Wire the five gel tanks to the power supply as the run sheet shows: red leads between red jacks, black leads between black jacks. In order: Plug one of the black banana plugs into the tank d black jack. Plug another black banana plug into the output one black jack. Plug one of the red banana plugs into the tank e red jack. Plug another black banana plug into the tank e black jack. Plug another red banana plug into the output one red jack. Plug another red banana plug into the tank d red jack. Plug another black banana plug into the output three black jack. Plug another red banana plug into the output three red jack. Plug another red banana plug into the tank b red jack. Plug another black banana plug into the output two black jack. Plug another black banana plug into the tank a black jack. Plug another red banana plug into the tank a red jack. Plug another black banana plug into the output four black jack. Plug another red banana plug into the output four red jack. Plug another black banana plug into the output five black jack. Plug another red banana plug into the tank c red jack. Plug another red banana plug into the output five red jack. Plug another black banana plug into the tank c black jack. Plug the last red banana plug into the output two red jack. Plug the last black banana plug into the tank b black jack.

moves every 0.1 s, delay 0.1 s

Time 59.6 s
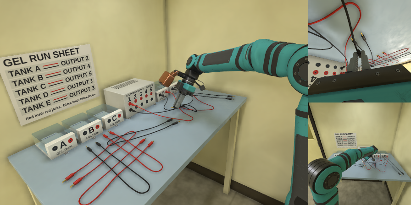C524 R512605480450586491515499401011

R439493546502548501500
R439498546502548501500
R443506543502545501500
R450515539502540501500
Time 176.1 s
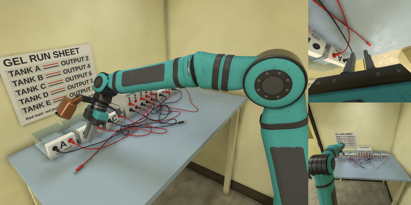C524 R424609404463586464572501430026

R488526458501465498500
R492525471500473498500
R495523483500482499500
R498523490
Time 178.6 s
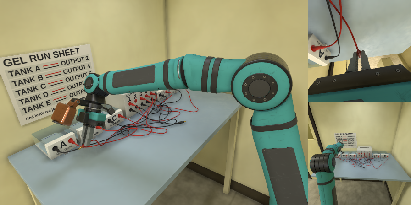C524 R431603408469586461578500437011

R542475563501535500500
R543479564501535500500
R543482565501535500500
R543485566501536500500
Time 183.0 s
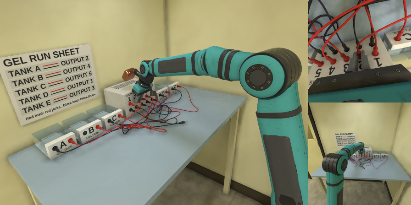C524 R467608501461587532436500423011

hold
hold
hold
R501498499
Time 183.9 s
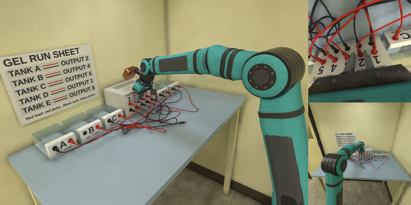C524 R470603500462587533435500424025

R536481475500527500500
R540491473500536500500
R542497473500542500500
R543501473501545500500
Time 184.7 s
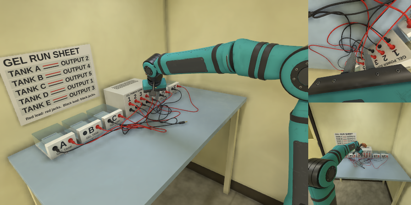C524 R495599483498587550400499498025

R543512474500548499500
R542514475500547499500
R542517476500547499500
R541520477499547498500
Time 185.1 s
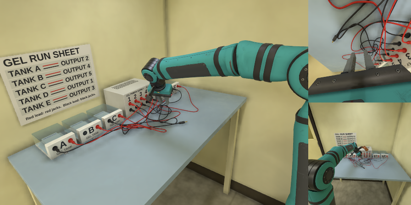C524 R511604474526587542417498555025

R539524479499547498500
R534527482499544499500
R527527486499539499500
R519523491499531499500
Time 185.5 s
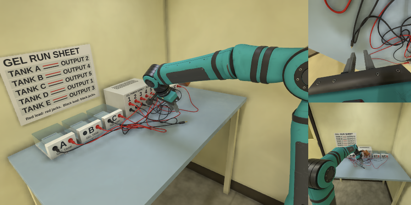C524 R522613468543587524454499589025

R512518495499522499500
R506511497499513499500
hold
hold
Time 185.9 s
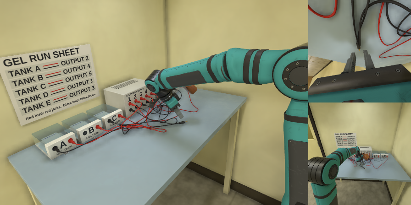C524 R525618467548587514472500596025

hold
hold
R502507500500502500500
R503514500500503500500
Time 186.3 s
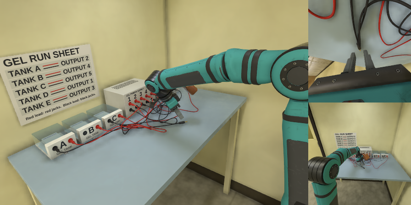C524 R526619467548587513474500596025

R504520501500504500500
R504520501
R503516500
R503511499
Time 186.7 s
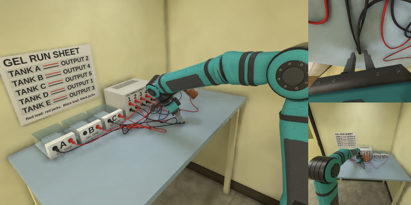C524 R527626467549587512476500597025

R502506499
hold
hold
hold
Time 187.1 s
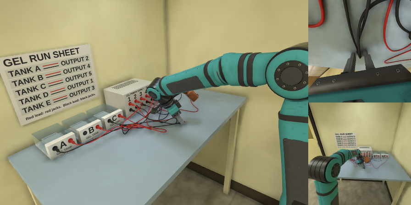C524 R527627467549587512476500597025

hold
hold
hold
R500498498
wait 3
R500499499500500500475
hold
hold
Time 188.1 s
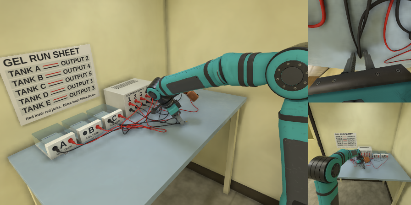C524 R527627467549587511476500597011

hold
R502497499
R507490500
R513479500501498500500
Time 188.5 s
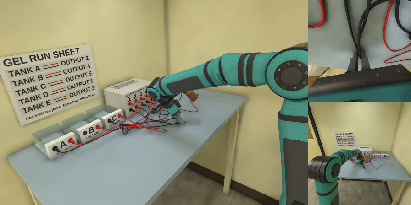C524 R528626467549587511476500597011

R511461496501492500500
R505448491500488500500
R500456491500489500500
R499474494
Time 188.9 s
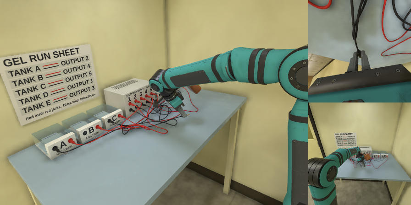C524 R530613466547587517467500594011

hold
hold
hold
hold
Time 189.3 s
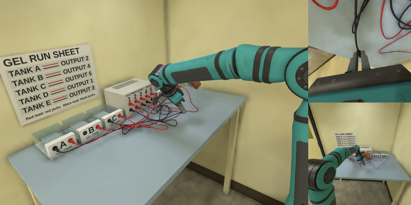C524 R529611465547587518465500594011

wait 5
R490493495500499500500
R478488491500497500500
R457482482500490500500
R441479475500482500500
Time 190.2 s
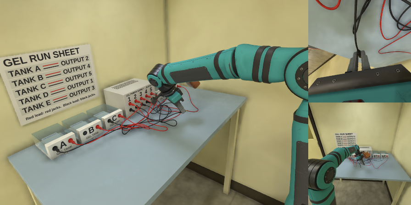C524 R523608463546586519461500592011

R430479469500472500500
R425481466500464501500
R423485464500458501500
R422488464500455501500
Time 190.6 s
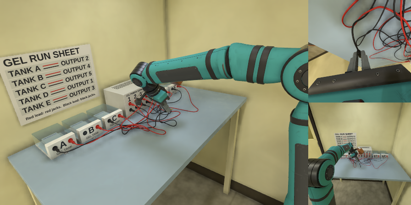C524 R502603455539586532435501576011

R421491465500453501500
R421493466500452501500
R421496466500452502500
R420498467500452502500
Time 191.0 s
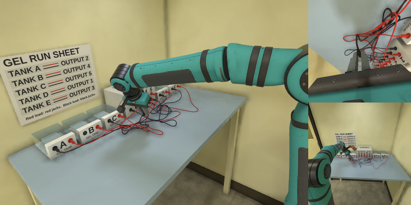C524 R473600442515586548404502526011

R420502468500452502500
R419505471500452502500
R419510474500452502500
R420514478500452502500
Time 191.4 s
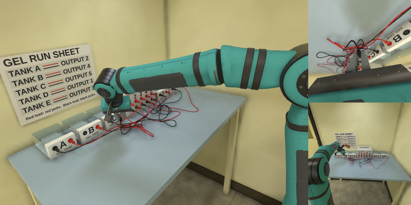C524 R446602433487586549404502472011

R426520485500455502500
R436524493499459502500
R453523500499468502500
R470519505499476502500
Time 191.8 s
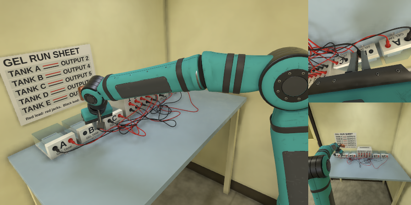C524 R424609429466587537427501431011

R485511505500486502500
hold
hold
hold
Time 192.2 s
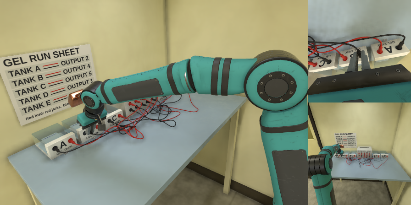C524 R420612431461586533436500423011

R500499500
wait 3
R501499500
hold
hold
R498507502
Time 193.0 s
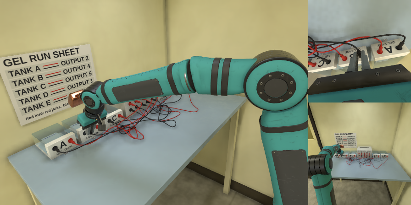C524 R420612431461586533436500423011

R495515505
R493516506
R493511506
R493504506
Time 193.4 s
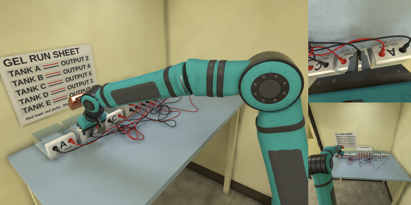C524 R417617433461586532436500423011

R492500507
R490499509
R489499510
R489499509
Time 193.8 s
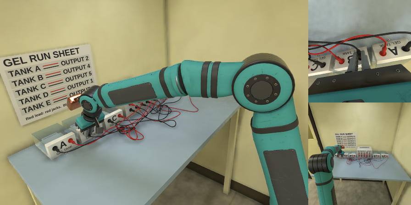C524 R415617435461586532436500423011

R491499508
R492500507
hold
hold
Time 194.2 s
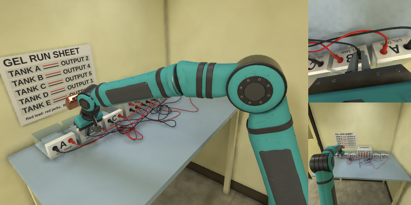C524 R413617436462587532436500423011

R498500502
R501500499
hold
hold
hold
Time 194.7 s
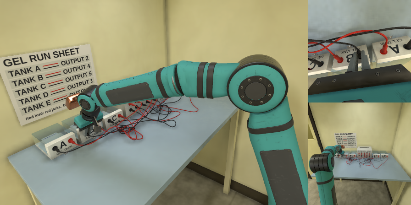C524 R414617436461586532436500423011

R501499500500500500514
hold
hold
hold
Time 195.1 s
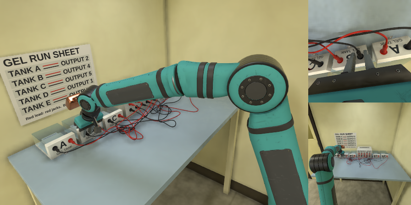C524 R413618436461586532436500423025

R502497499
R504490497
R508481494
R515466488
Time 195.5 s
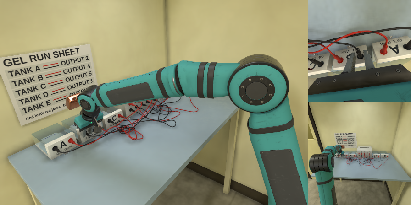C524 R414615435461586532436500423025

R523454482499500499500
R529448477498500497500
R532447474497500496500
R533449473496500495500
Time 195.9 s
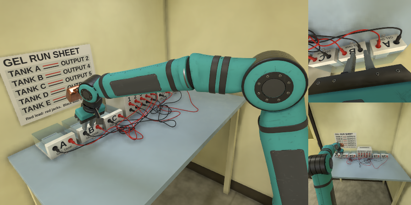C524 R421602430462587531436500423025

R534448472496500495500
R535448472495500495500
R535449472495500494500
R533452474495500494500
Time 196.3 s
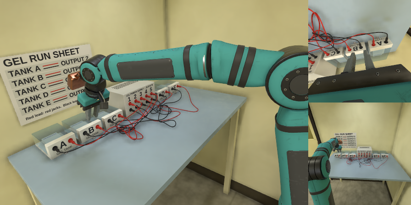C524 R434583419468591527436500423025

R529458477496500494500
R523467482496500496500
R516476488497500497500
R509486493
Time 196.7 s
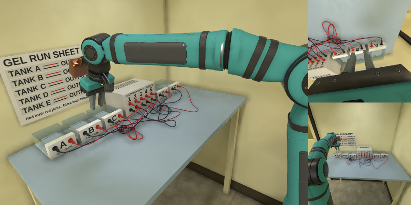C524 R442572413473594522436500423025

hold
hold
hold
hold
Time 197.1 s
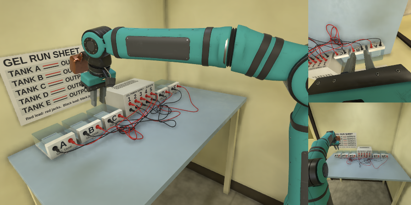C524 R442570412473594522436500423025

hold
hold
hold
hold
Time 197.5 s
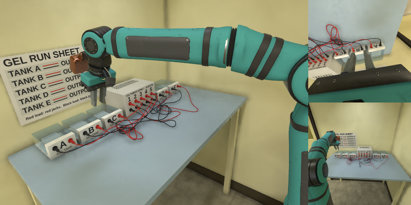C524 R442570412474594522436500423025

hold
hold
hold
hold
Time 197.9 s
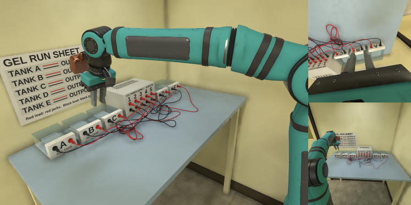C524 R442570412474594522436500423025

done
